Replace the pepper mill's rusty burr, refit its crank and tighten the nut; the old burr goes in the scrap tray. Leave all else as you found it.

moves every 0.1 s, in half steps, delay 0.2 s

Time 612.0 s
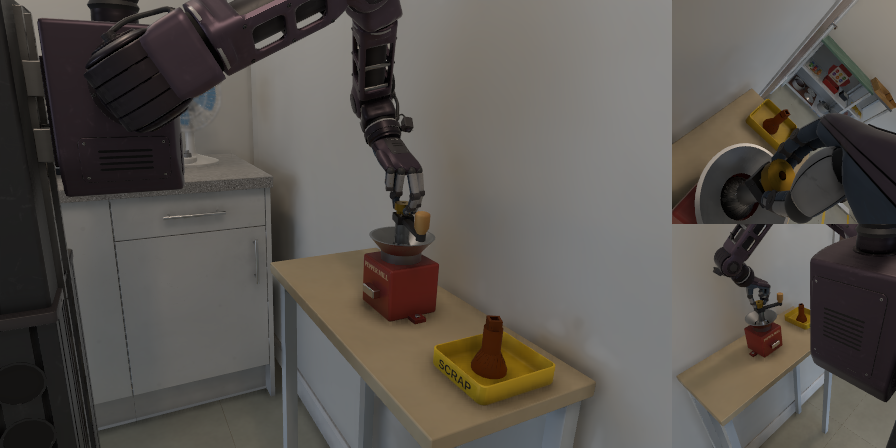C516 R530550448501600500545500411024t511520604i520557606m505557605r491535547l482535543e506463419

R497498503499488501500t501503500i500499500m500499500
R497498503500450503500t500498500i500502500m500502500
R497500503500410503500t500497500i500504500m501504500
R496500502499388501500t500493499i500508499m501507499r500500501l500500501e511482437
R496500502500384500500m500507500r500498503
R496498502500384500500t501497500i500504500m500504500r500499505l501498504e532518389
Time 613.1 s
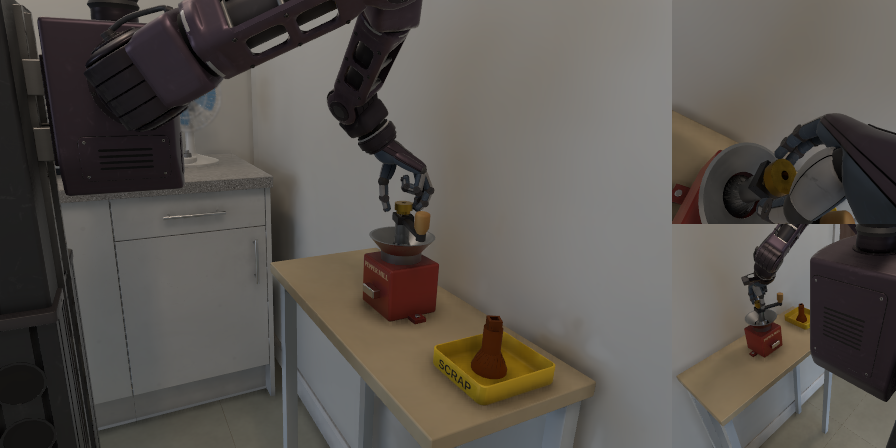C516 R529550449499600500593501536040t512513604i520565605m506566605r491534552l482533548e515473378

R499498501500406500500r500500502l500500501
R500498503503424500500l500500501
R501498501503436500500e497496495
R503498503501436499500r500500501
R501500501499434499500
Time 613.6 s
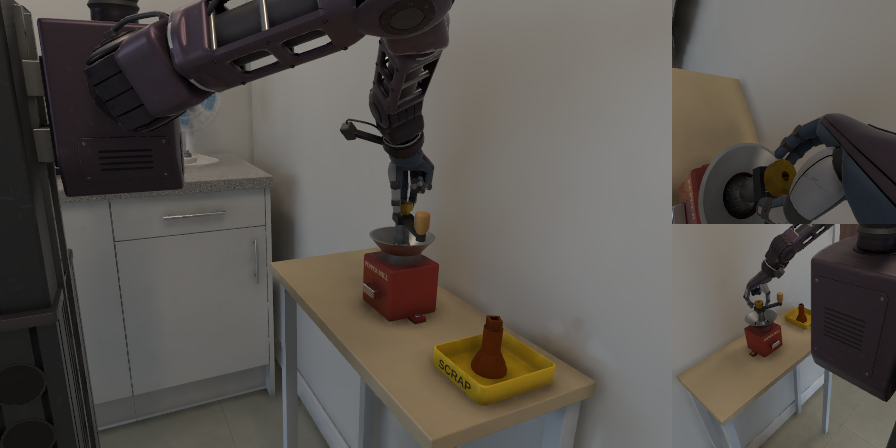C516 R529550448500600500535500594040t512513604i520565605m506566605r491534555l482533550e513476368

R499500501500430500500
R497500500500426500500
R496500502500410500500
R496498502500392500500e523544555
R497498503500384500500
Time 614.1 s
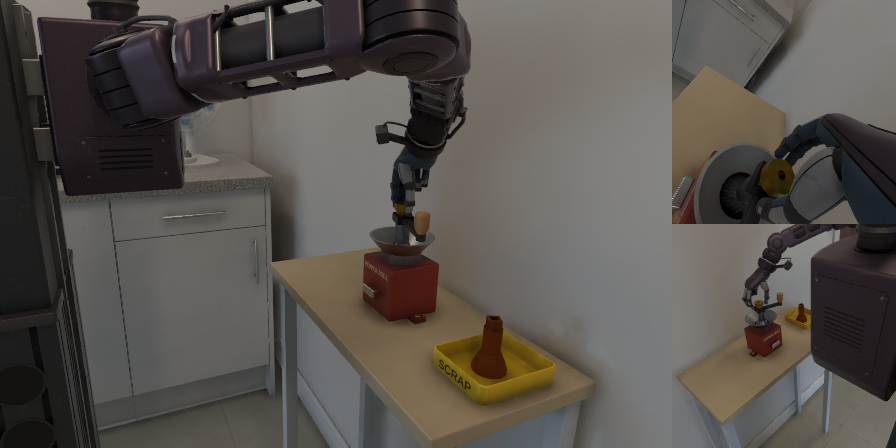C516 R530550448500600499475501597040t512513604i520565605m506566605r491534555l482533550e516490368

R497498503500390500500e517512585
R496500502500428500500
hold
hold
hold
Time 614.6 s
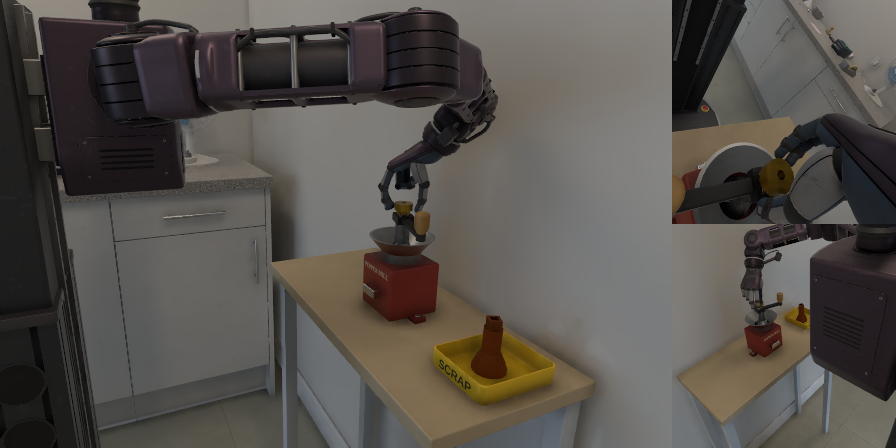C516 R530549449499600500412499548040t512513604i520565605m506566605r491534556l482533550e520494384

hold
R497500503500500500500t500505500i500494500m500495500
hold
Rt500505500i500494500
Rt500504500i500494500m500495500
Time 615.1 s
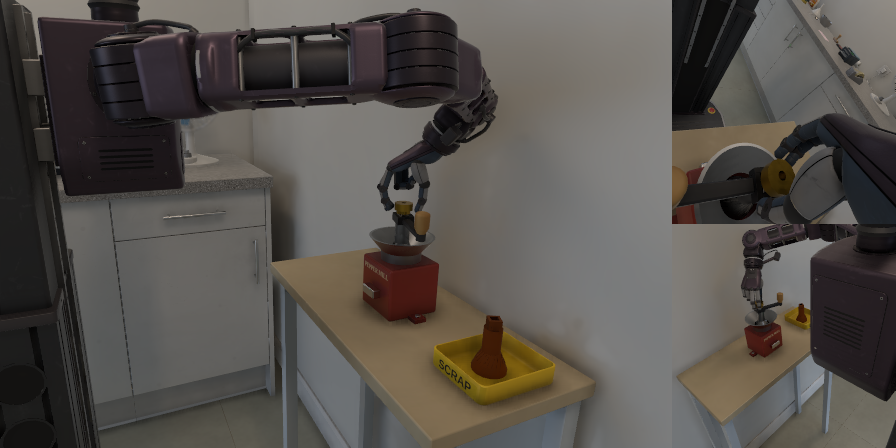C516 R530550448500600500412500548038t513514604i520564606m506565605r491534556l482533550e520494384

Rt500501500i500494500
Rt500499500i500498500m500495500
Rt500504499i499497499m500499500
Rt501515497i499493498m499496498r500500498l500500499
Rt502523494i498489497m499492497l501500498
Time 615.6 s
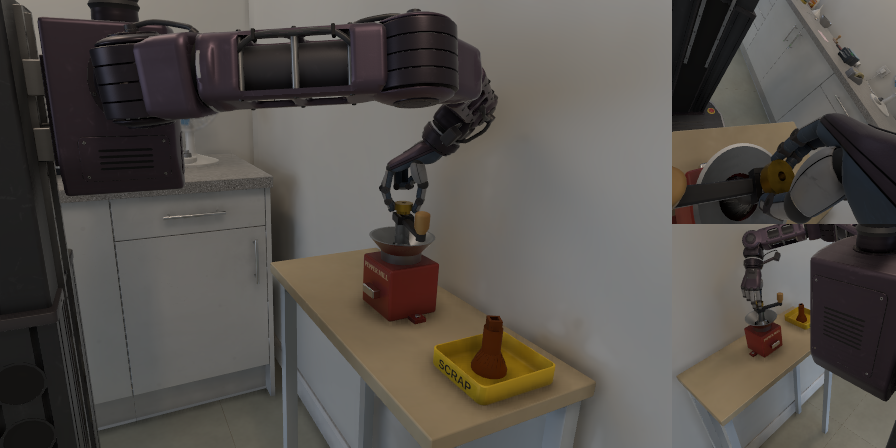C516 R530550449500600500412500548028t512517605i520557606m506558605r491534556l482533550e520494384

R499498501t502525492i498487496m499490496r500500497
R499498501500524500500i498486496m500489496l501500498
R499498501499568499500r500500498l500500498e488482441
R497498500499604499500i498485495r500500498l500500498
R497498500501618499500r500500498l500500498e476464419
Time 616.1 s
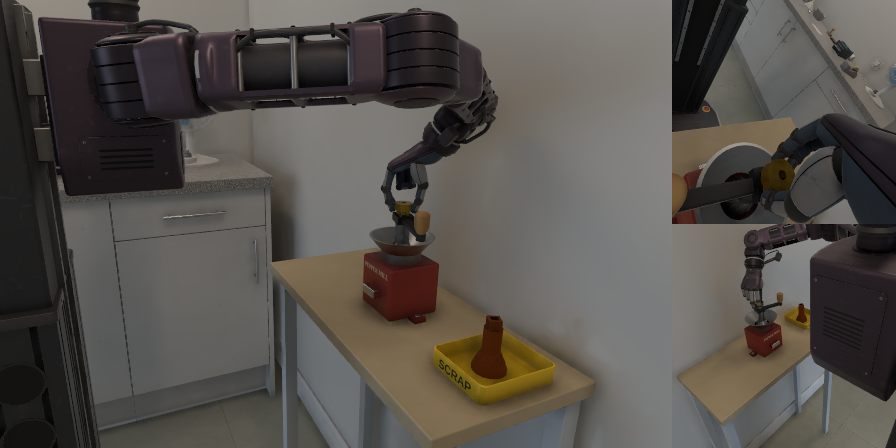C516 R530550448500600500424500565024t512521604i521557606m505557605r492534552l482533547e519493379

R499498501501610499500
R499498501503592500500t504523493r500500498l500501498e479440470
R497498503500578500500
R499498501500570500500
R497498500500562500500t505524492r500501498l500501499e482428526
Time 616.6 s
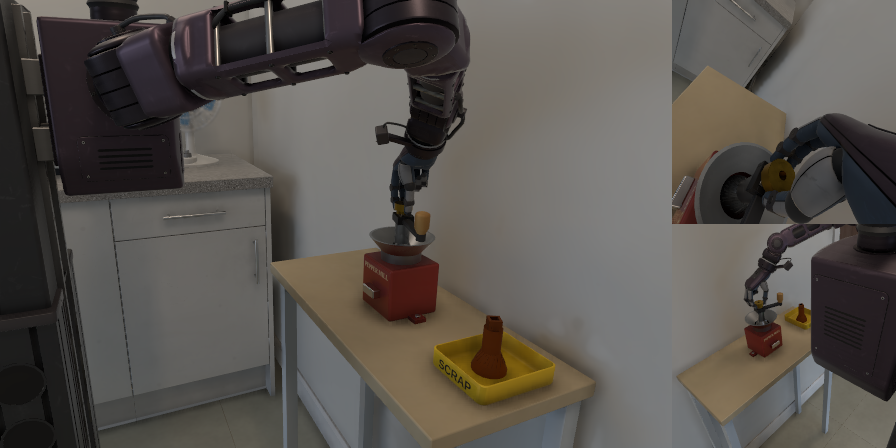C516 R530550448500600500501500600023t511520604i522556605m505557605r492534549l482534545e514479368

R496498502501556501500t505519494i497489497m500492497l500501499e491470510
R496498502501552501500t505517496m500493498l500501499e502516489
R497498500500554500500t506519495m500492497r500501499e510544480
R497500500500572500500t506521494i497487497m500490497e516560488
R497498503500598500500t506523493i497486496m500489496r500501499
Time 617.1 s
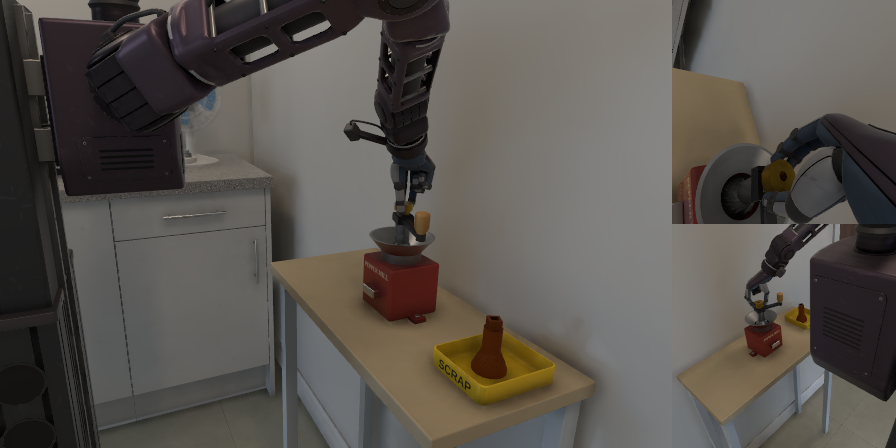C516 R530550448500600500549500587024t511520604i521556606m505557605r492535547l482535543e513474369

R497498503500614500500t506523492i497485495
R497498503499618499500r500501500e518488594
R495498503499620499500e505454620
R495498503499620499500e485430637
R496498502499620499500e467424642
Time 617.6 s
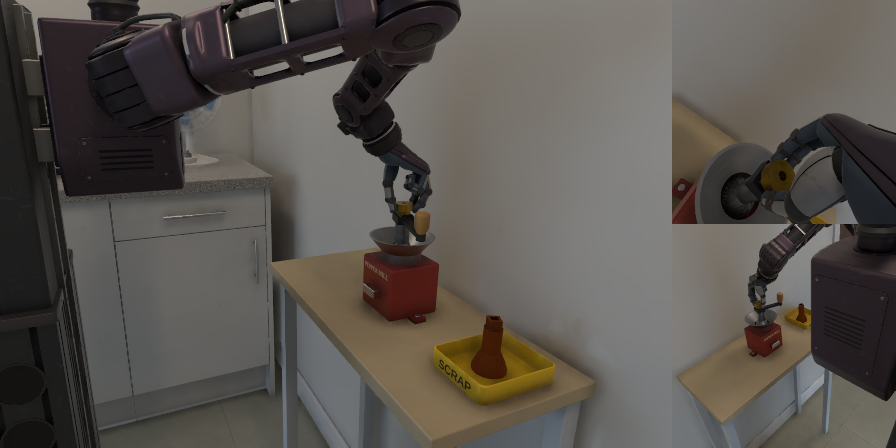C516 R530550448499600500599501512024t512520604i521556606m505557605r492536547l482535543e517476385

R496498502497620500500e452434637
R497498503499620499500e458464613
R497496503500620500500e468490590
R497496503500586500500
R496498504499542501500
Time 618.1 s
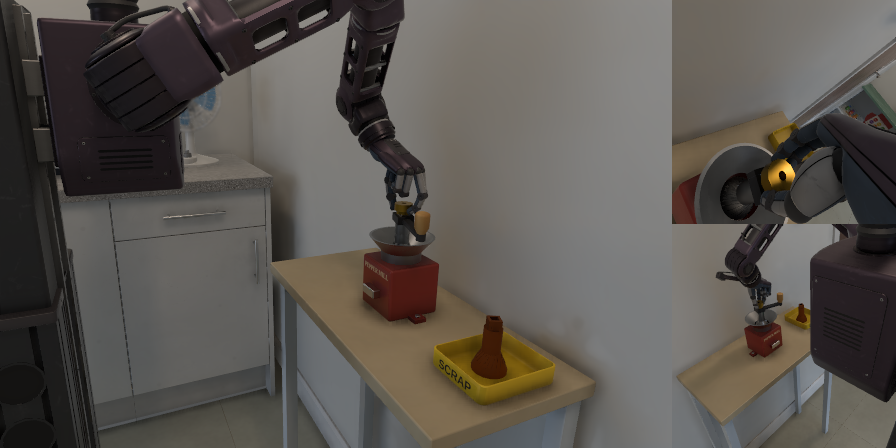C516 R530550448501600500560500420024t512520604i521556606m505557605r492536547l482535543e508463415

hold
hold
R496498504501498501500t505522493i498487496m499490496
R497498503501488501500t502510498i499494499m500496499
R497498503499450501500t500499500i500501500m500501500
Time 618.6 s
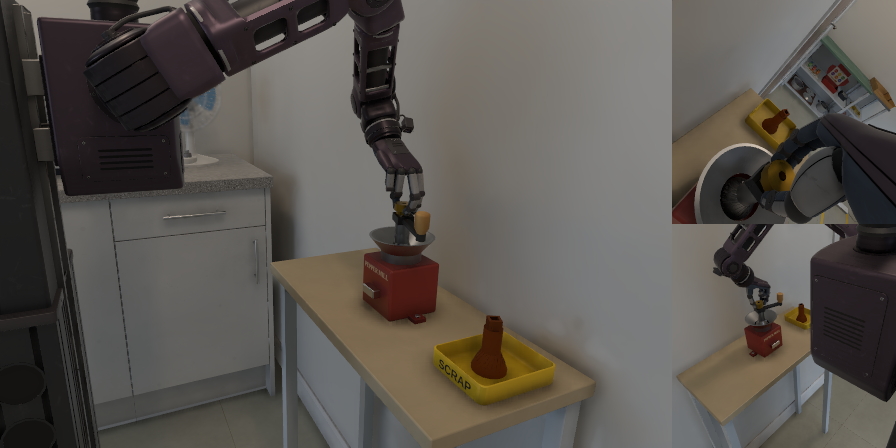C516 R530550448501600500545500411024t512520604i521556606m505557605r492536547l482535543e507465418

R497498503499410501500t500497500i500503500m501503500e494470468
R497500503499388501500t500496500i500505500m501505500e508480437
R496500502499384501500t500494500i500509500m500508500r500500501l500500501e520496415
R496500502500382500500i499506500m500505500r500500503l501498504e531518391
R496498502501382501500t501498500r500499503l500499503e537544366
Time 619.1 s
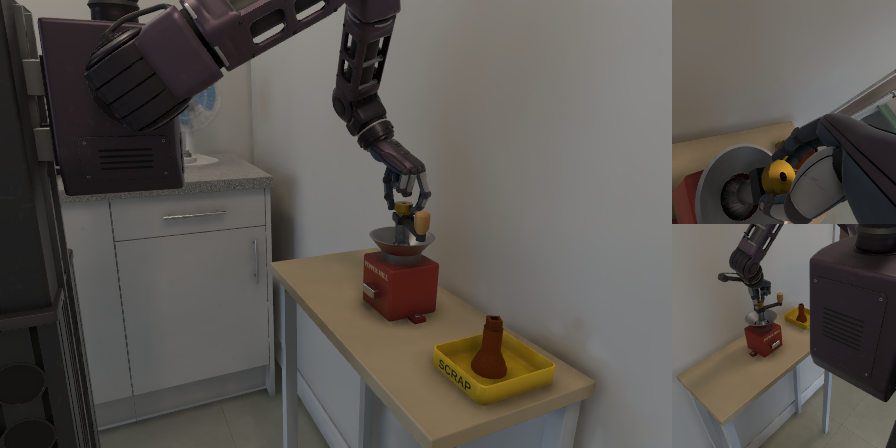C516 R530550448500600500593500464034t512515604i521562606m506562605r492536547l482535543e509461407

R496500502501382501500r500498505l500498504e534574348
R499500501501384499500r500499503l500499503e522590350
R500500500501384499500t500501500r500500503l501499503e504586369
R501500499500388500500r500500502
R500498500500404500500
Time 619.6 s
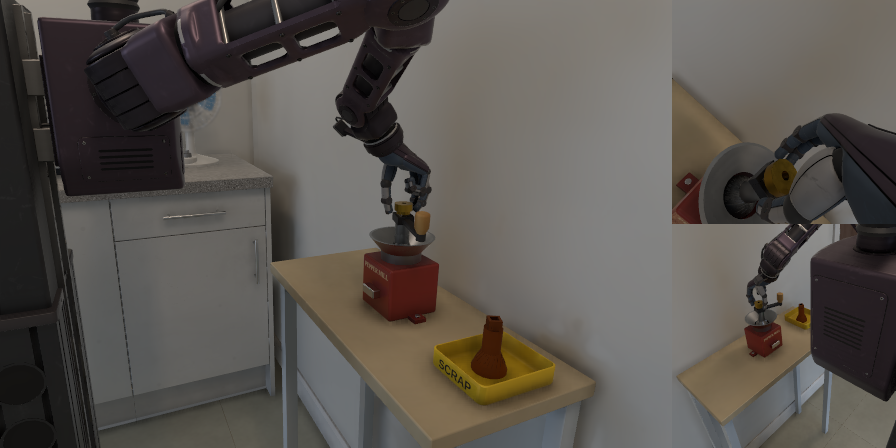C516 R529550448499600499578501563039t513513604i520565606m506565605r492535553l482533549e515477373

R500496503503424500500r500500501l500500501
R502498504503434500500r500500501e498502493
R503498503501434499500
R501500501500432500500r500499501
R497500500500428500500
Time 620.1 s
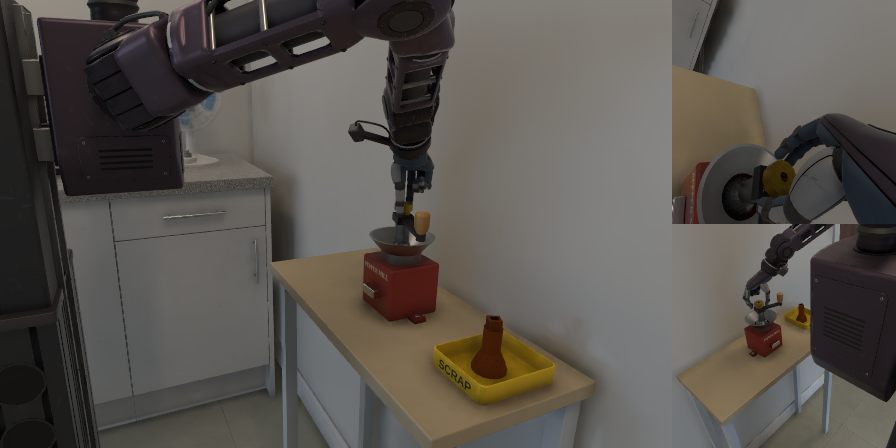C516 R530550449500600500518500598039t513513604i520565606m506565605r492534555l482532550e513479367

R497500500500420500500
R497498500500406500500
R497500503500390500500e523542561
R496500504500382500500
R496500504500394500500e516512584
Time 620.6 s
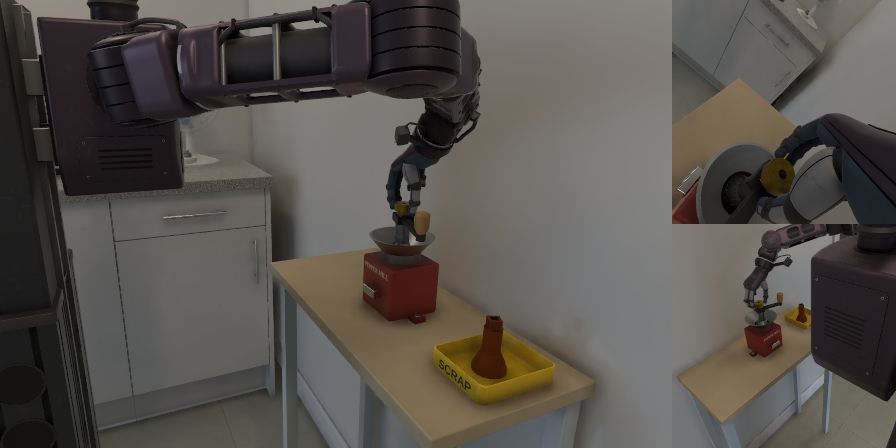C516 R530550448500600500445500583039t513513604i520565606m506565605r492534556l482533550e518493372

R496498502500436500500
hold
hold
hold
Rt500502500i500496499m500498500
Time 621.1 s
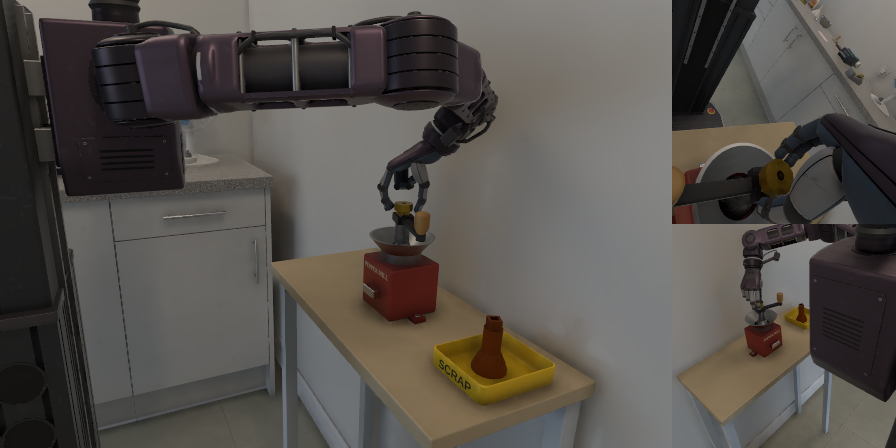C516 R530550448500600500412500548039t513513604i520565606m506565605r492534556l482533550e520494384

Rt500505500i500494499m500495500
Ri500494500
Rt500505500i500496500m500495500
Rt500504500i500496500m500495500
Rt500499500i500499500m500495500
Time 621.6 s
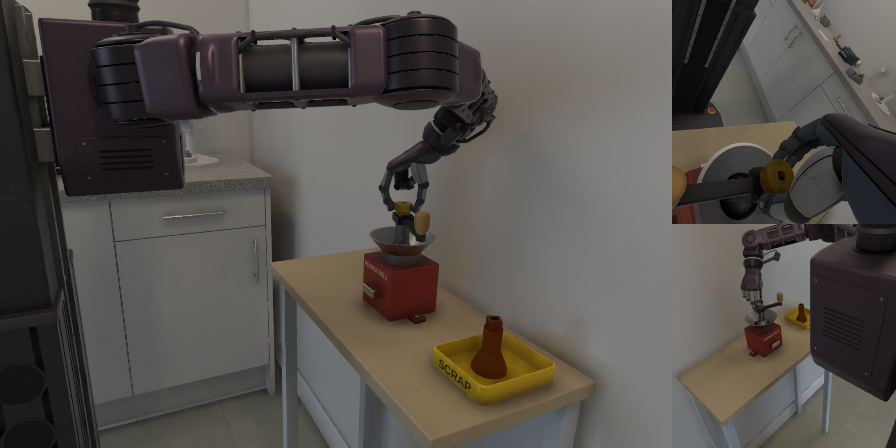C516 R530550448500600500412500548029t513518605i520559605m506560605r492534556l482533550e520494384

Rt500501500m500499500
Rt501511498i499495499m500496499r500500499l500500499
Rt502519495i499491498m499493497r500500497l501500498
Rt501515496i499493498m499494497
Rt501516496i499492498m500493497l501500498
R496500502500532500500i499491498r500500498l501500498e496492472
R497500500500578500500t502517496r500500498
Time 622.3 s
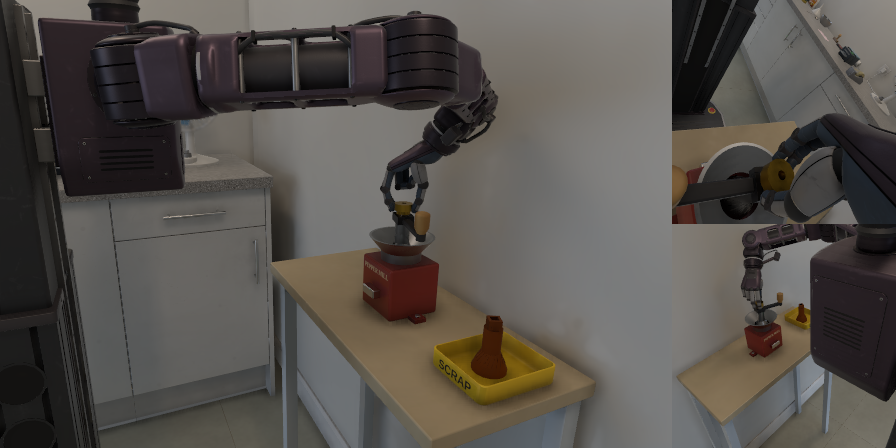C516 R530550448500600500412500548025t512520604i520558605m505557605r492534553l483533548e520494384

R497500500501608499500r500500498l500500498e480472415
R497500500501616499500t503518495m499492498r500500498l500500498
R499500501500606500500t504520494i498489497m499491497r500500498l500500498
R497500503500588500500t504522493i498488496m499489496r500500498e480444474
R497500503501574499500l500501499
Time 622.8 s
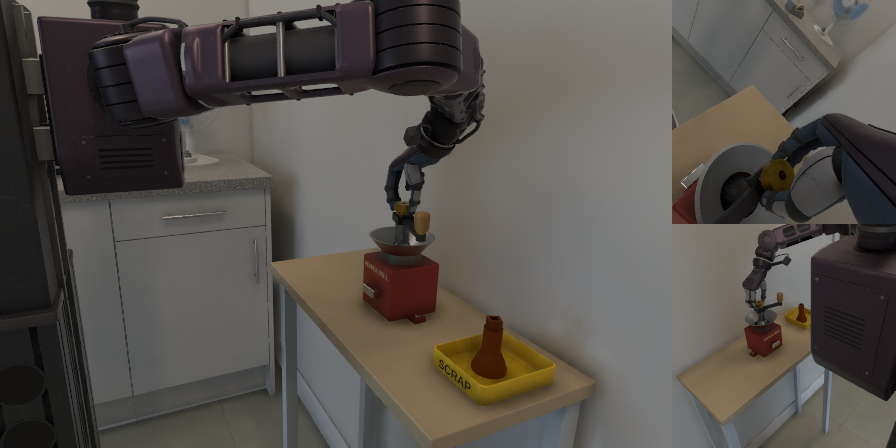C516 R530550448500600499469501595024t511520604i520558605m505557605r492533550l483533545e516487368

R499498501501570499500r499501499l500501499
R497498500501564501500m500491497e486438522
R496500502500558503500e496486504
R496500502500556500500e506530487
R496500502500564500500t505522493m500490496r500501499l500501499e513556482
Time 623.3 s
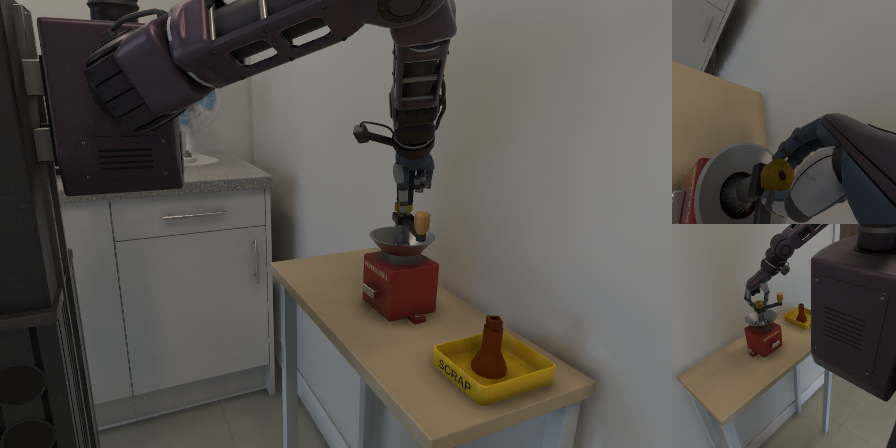C516 R530550448500600500530500595024t511520604i520557605m505557605r492534548l482534544e512473369

R499500501500588500500e519556503
R499498501500608500500
R497498503501618499500e521500575
R496498504500620500500e510460611
R497498503499618499500e493432636
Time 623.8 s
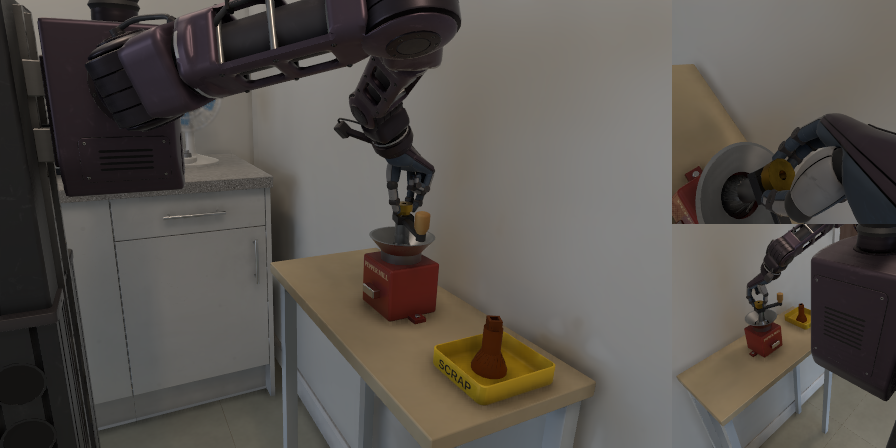C516 R530550448499600500586501551024t512521604i520558605m505557605r492535547l482535543e517481375

R497498503497620500500e474420646
R497498503497620500500e458426642
R499498501499620499500e454450626
R497498500499620499500e459476606
R497498503499606499500e472496579
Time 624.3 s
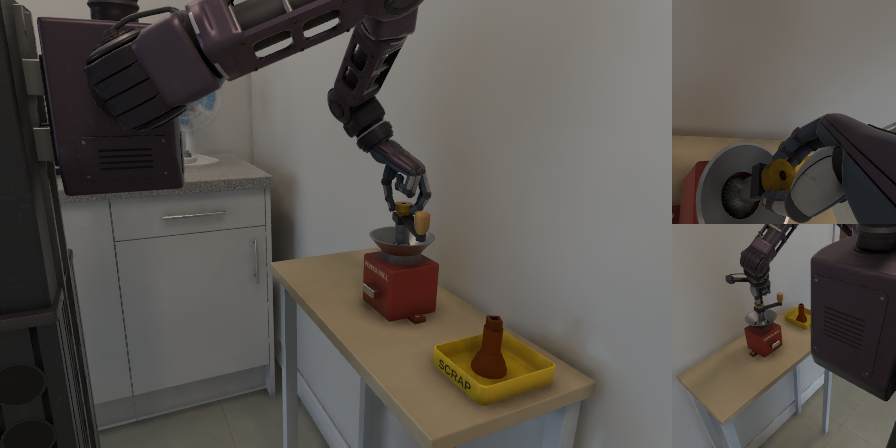C516 R530550448499600500592501461024t512521604i520558605m505557605r492535547l482535543e512466403

R497498503499564501500
hold
R497498503500506500500
R497498503500502500500
Rt505520494i498489498m500491497r500501500
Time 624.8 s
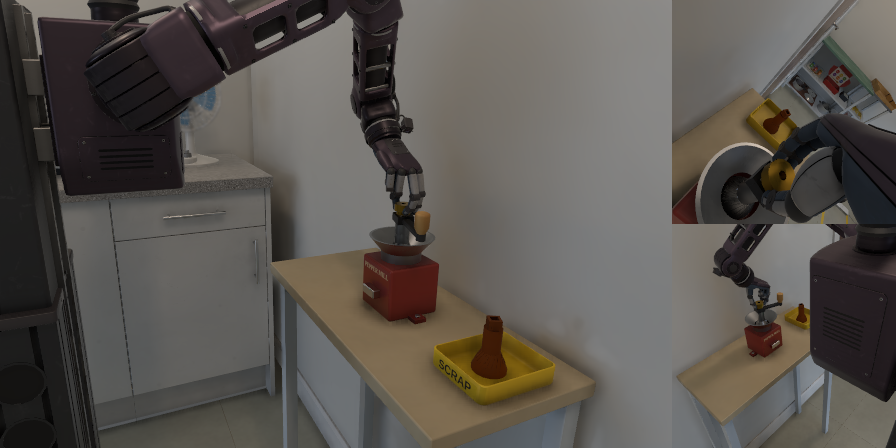C516 R530550448500600500545500411024t512521604i520558605m505557605r492535547l482535543e507464419

R497498503500498503500t502509498i499495499m500496499
R497498503499494501500t500499500i500501500m500501500r500499500
R497500503500462500500t500497500i500502500m500502500r500499500
R497500503500420500500t500496500i500504500m500504500e494472473
R496500499499394501500t500493500i500507500m500507500r500500502l500499502e511482440
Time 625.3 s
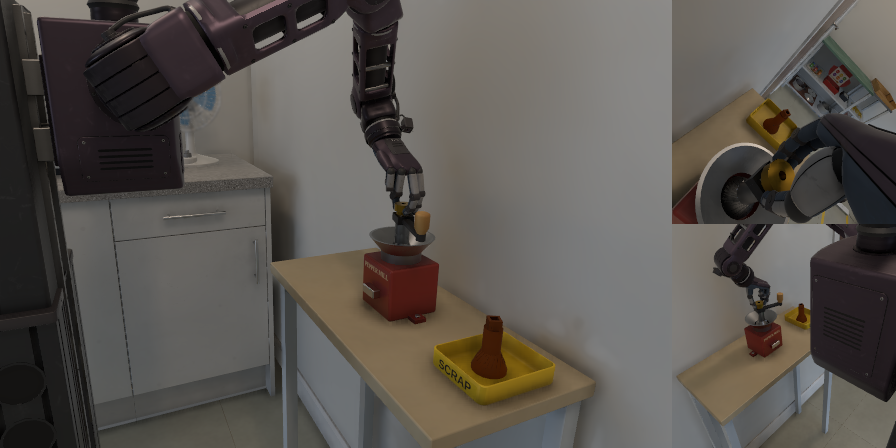C516 R530550448500600500546500411026t512519604i520558605m505558605r492535548l482535543e507464419

R496498499499386501500t501495500i500505500r500501504l500499504e526502411
R497500500501382501500m501503500r500499505l500499504e530514395
R499500501501382501500t501500500r500499503e533536376
R497498503500384500500r500500502e535566356
R499498501501386499500r500500502l500500501e526588348
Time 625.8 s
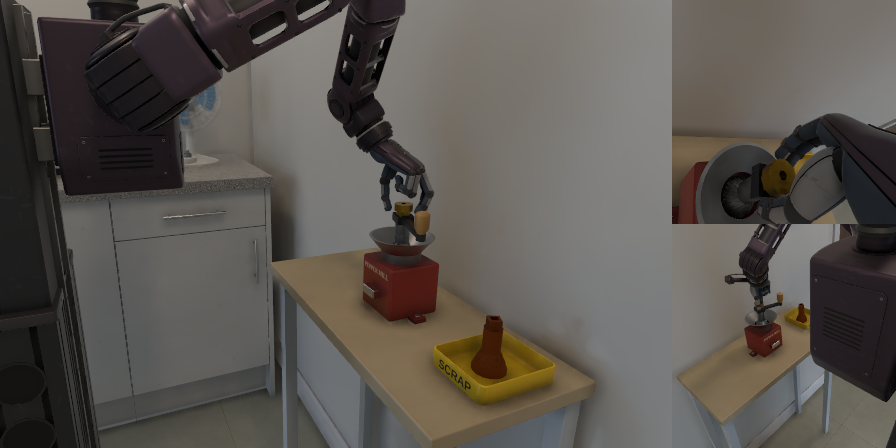C516 R530550448499600500599501490040t512513604i520565605m505566605r492534552l482533547e512463396

R500500500501386499500l500500501e509592361
R500500500501388499500r500500502l500500501e496572391
R500500500500400500500l500500501
R500498503501416501500l501500502
R502498504503428500500e494492489
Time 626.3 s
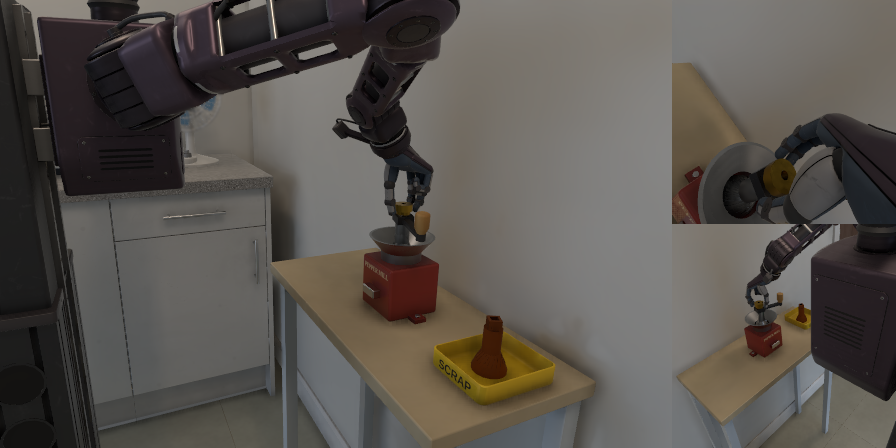C516 R529550448500600499562501578039t513513604i520565605m506565605r492534555l482533548e514480367

R503498503501432499500e502528486
R503500500501428499500
R499500499500422500500
R497500500500416500500
R495498503500402500500
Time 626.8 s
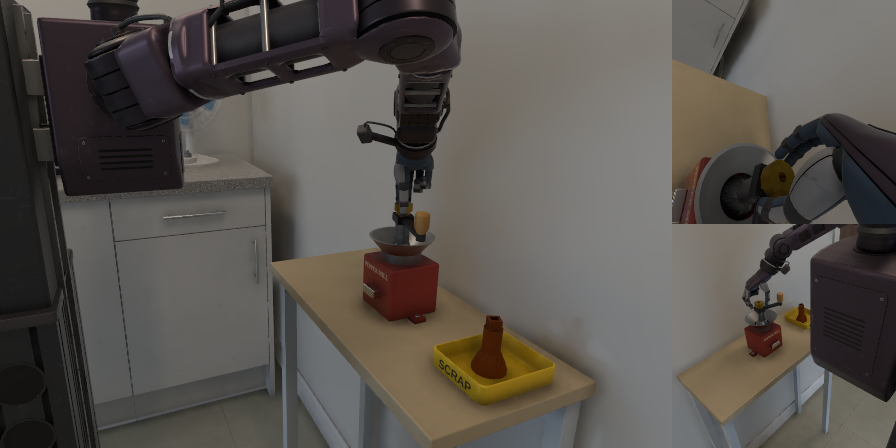C516 R530550448500600500502500600039t513513604i520565605m506565605r492534555l482533550e515487365

R496498504500388500500e523540564
R497500503500382500500
R497500503500396500500e518504588
R496500502500438500500
hold
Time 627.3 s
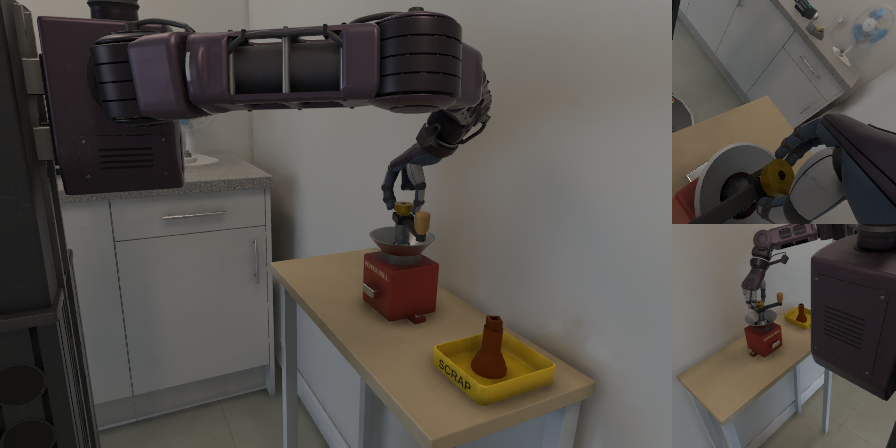C516 R530550448500600500422500563039t513513604i520565605m506565605r492534555l482533550e520496381

hold
hold
hold
hold
Rt500505500i500495500m500495500
